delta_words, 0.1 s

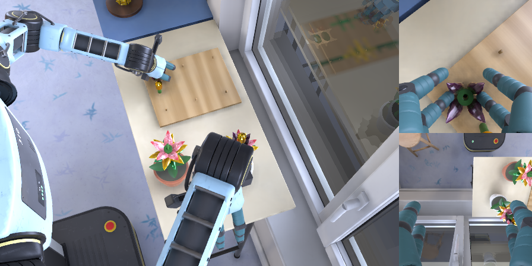R 36 808 234, 0 100 0, -32 0 95, 112, tips 19 -66 131, 19 66 131, -19 66 131, -19 -66 131. L -124 1226 803, 17 89 42, 92 0 -39, 43, tips 19 30 131, 19 -30 131, -19 -24 131, -19 24 131. Base. Camera 1263, 0 90 43, 100 0 0

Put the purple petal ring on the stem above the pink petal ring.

R right 0 tipaway 0 L up 4 open 1t500500500i500500500m500511497r500489497 B500500500
